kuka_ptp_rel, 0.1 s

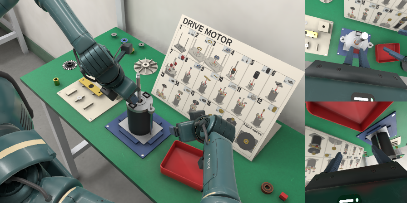R joints 98 69 -111 106 -63 38 -41, 493 -228 911, 33 61 -72, -88 48 0, 90. L joints 118 -1 -107 103 -93 74 106, 413 -74 972, 44 1 -90, 3 -100 0, 17. Torso joints 348. Base. Camera 39 -546 1587, 48 49 -73, 72 -70 0

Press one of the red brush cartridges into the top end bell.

L: PTP_REL {A1 -0.25, A2 -0.27, A3 -0.12, A4 -0.41, A5 0.27, A6 0.17, A7 -0.38}
L: GRIP(0.0)
